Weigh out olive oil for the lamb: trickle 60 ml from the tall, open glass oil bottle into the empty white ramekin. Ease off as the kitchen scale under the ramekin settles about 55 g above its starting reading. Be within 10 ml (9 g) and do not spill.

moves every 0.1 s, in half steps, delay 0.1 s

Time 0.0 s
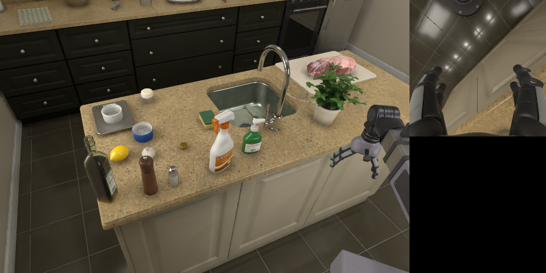C543 R647700426500600500407500536126t518426647i518574647m482574647r482426647e644638401

hold
R487500503502498499500t500505500i500495500m500495500r500505500
R465500508509496496500
R434498511516492494500
R405496512520488493500t500503500i500496500m500496500r500504500
R381494508522482493500t500503500i500496500m500496500r500504500
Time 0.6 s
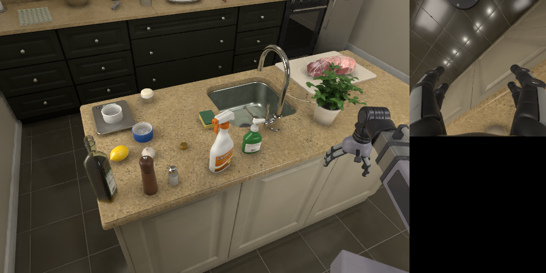C543 R638699428504600508405501532121t518431647i518568647m482568647r482432647e637638399

R366492501524480493500t500503500
R363490490522478495500t500501501i500497501m500497501r500503501
R363490481519476498500t500509502i500486502m500486502r500514502
R362490475516474500500t500501500i500498500m500498500r500502500
R361490469516474500500t500507501i500490501m500490501r500510501
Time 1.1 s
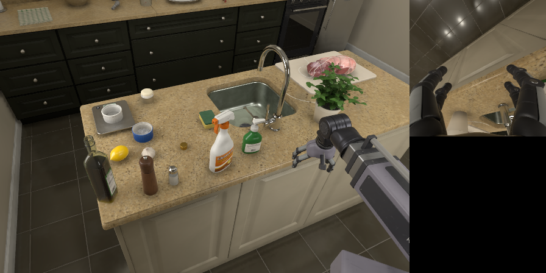C543 R603697427505596527401502513104t518438648i518558648m482558648r482442648e609638388

R365492461515474499500t500496498i500508498m500508498r500492498
R368492458513472499500
R367490454512470501500
R368488452514470501500
R370488450516470500500
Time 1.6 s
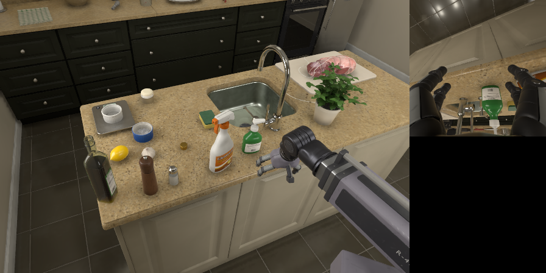C543 R567694417498592540401503488113t518435646i518564647m482564647r482436647e584638373

R372486451516472500500
R372482453518472502500
R373474453522472503500
R371470455526472504500
R373466457529472507500
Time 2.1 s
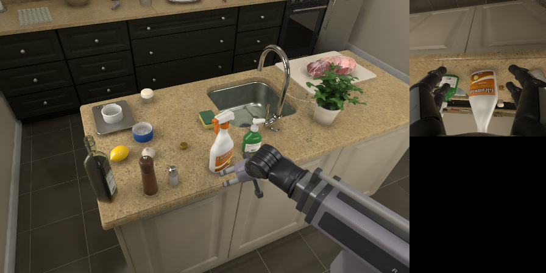C543 R533689405487583554407508465113t518435646i518565647m482565647r482435647e562638356

R374460461531472508500
R375454462533474508500
R375450466533476510500
R373446471535478510500
R374442476535480510500
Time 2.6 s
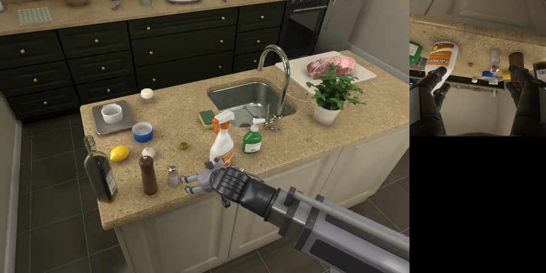C543 R500678396468564570416515448113t518435646i518565647m482565647r482435647e543638341

R374440478535482510500
R378442479532484512500
R374442478529486515500
R374448476522488520500
R373454473515488522500
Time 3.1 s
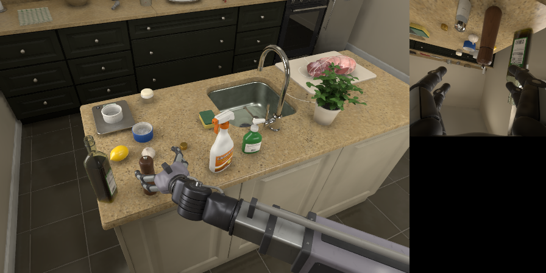C543 R467662390453539579422522442113t518435646i518565647m482565647r482435647e521638333

R375462472506490526500
R380470469497494528500
R402482472491496527500
R427490478491498520500
R458494488493498513500
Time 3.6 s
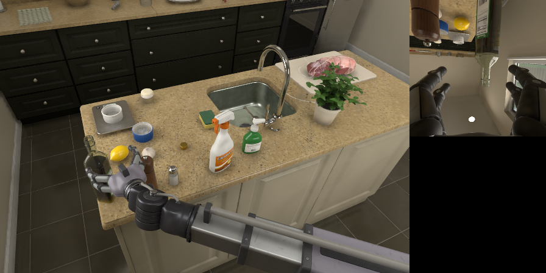C543 R437655383441527576422505438113t518435646i518565647m482565647r482435647e498638329

R483498494
hold
hold
hold
R500504502
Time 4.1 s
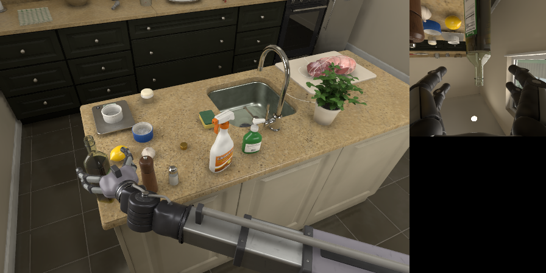C543 R433654381439526575422500437113t518435646i518565647m482565647r482435647e494638328

R500514500e501514502
R500530500e502530500
R500544500500500502500e502542500
R500556500e500548502
R500560500e500546502
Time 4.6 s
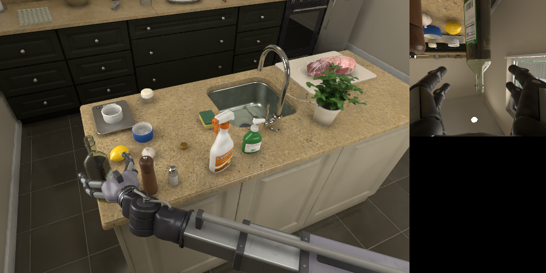C543 R433661381439526575422500437113t518435646i518565647m482565647r482435647e494643328

R500556500502500500500e498546501
R500552500e500546500
R500550500e500546500
R500552500e500546500
R500552500e500546500
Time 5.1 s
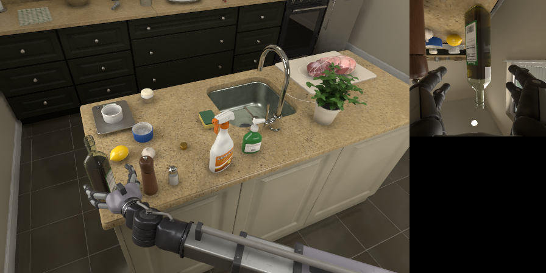C543 R433674381440527575422500437113t518435646i518565647m482565647r482435647e494656328

R500552500e500546500
R500548500e500546500
R500542500e502546499
R500530500e502536499
hold
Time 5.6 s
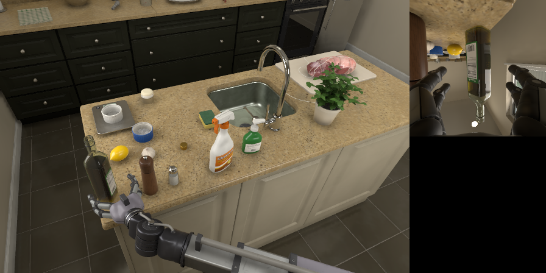C543 R433686382439526575422500437113t518435646i518565647m482565647r482435647e494669328

hold
R500498502t500501500i500499500m500499500r500501500
R494500515500494500500t500507500i500495500m500495500r500505500
R487500528500486500500
R476500541500478500500t500504500i500495500m500495500r500505500
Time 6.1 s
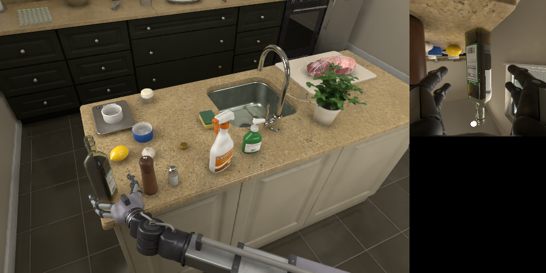C543 R432686383437526574424500435107t518439646i518562647m482562647r482438647e495671330

R466500547500472500500t500501500i500495500m500495500r500505500
R462500546500472500500t500501500i500495500m500495500r500505500
R466500539500476500500i500495500m500495500r500505500
R472500530500480500500t500503500i500495500m500495500r500505500
R475500525500482500500t500503500i500495500m500495500r500505500
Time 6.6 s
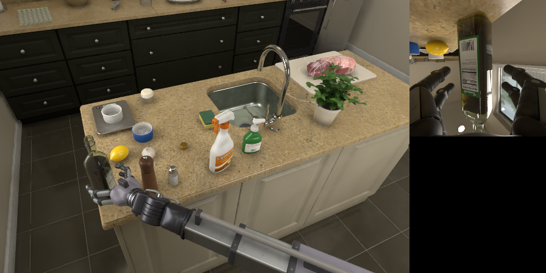C543 R423687394423526558440500420096t518443646i518555646m482555646r482445646e494671347

R481500518500486500500t500504500i500495500m500495500r500505500
R485500513500490500500t500504500i500494500m500494500r500506500
R487498509500492500500t500504500i500494500m500494500r500506500
R490498506500494500500t500504500i500495500m500495500r500505500
R493500502t500504500i500495500m500495500r500505500
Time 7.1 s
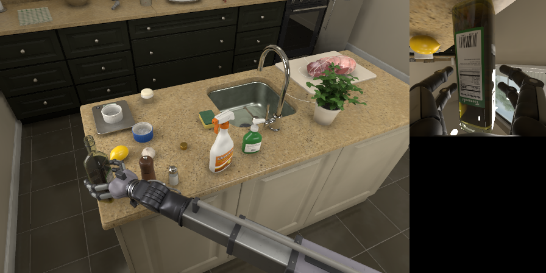C543 R419686398417526550449500414083t518448646i518547646m482547646r482453646e492671356

Rt500504500i500495500m500495500r500505500
Rt500504500i500495500m500495500r500505500
Rt500504500i500495500m500495500r500505500
Rt500504500i500495500m500495500r500505500
Rt500505500i500495500m500495500r500505500
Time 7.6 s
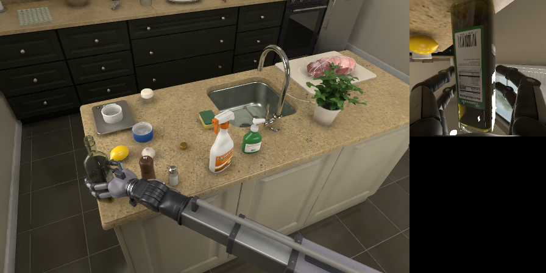C543 R418686398417526549449500414070t518454646i518540646m482540646r482460646e492671357

Rt500505500i500495500m500495500r500505500
Rt500505500i500501500m500495500r500505500
Rt500505500i500501500m500501500r500500501
Rt500509499i500486498m500487498r500513498
Rt500521496i500467492m500469492r500530492
Rt500531491i500453482m500454482r500544482
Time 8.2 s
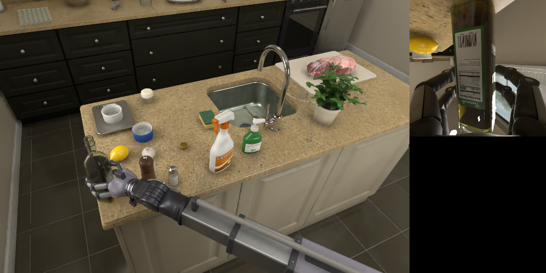C543 R418686398417526549449500414061t518461646i518538646m482537646r482464647e492671357

Rt500531491i500454482m500455482r500544482
hold
R500496500
R500484500e500486500
R500466500e500468500
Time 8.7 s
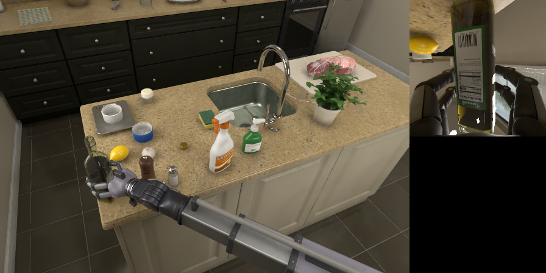C543 R418686398417527549449500414058t518463646i518537646m482535646r482466646e492670357

R502448500e502458500
R502436499e502452499
R502438499e502452499
R500446498e502454499
R502460499e500458502
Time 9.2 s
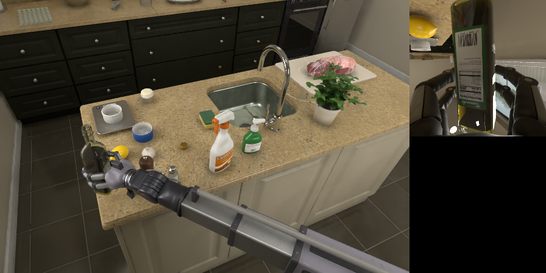C543 R418674398416524549449500414058t519463646i518537646m482535646r482466646e492660356

R500478500
hold
hold
hold
hold
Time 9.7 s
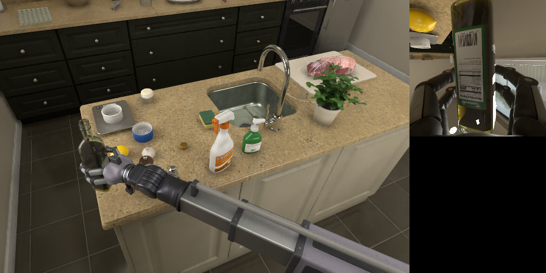C543 R418670398417526549449500414058t519463646i518537646m482535646r482466646e492654357

R490502506496502499500
R476506515490502500500
R457510525483504502500
R440514535479508503500
R426522544474510504500
